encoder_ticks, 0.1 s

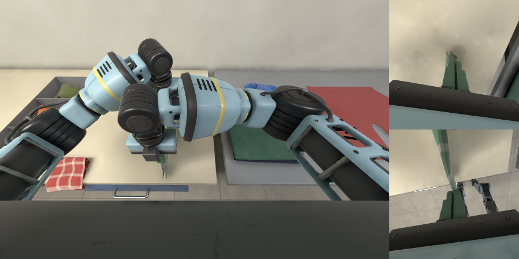R joints 100 -3 -84 99 80 -98 100, 345 102 953, -1 1 -100, 1 -100 -1, 2. L joints 89 19 -60 85 56 -103 54, 580 107 952, 18 1 -98, 1 -100 -1, 2. Torso joints 446. Base. Head 0 54. Camera 164 0 1350, 59 0 -81, 0 -100 0
3191,2014,1096,3177,2962,935,3190,2,3063,2262,1363,3013,2685,878,2663,2,446,0,0,2048,2048,2661

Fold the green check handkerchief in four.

3171,2039,1085,3199,2940,956,3187,0,3059,2242,1345,2989,2667,883,2663,0,446,0,0,2048,2048,2661
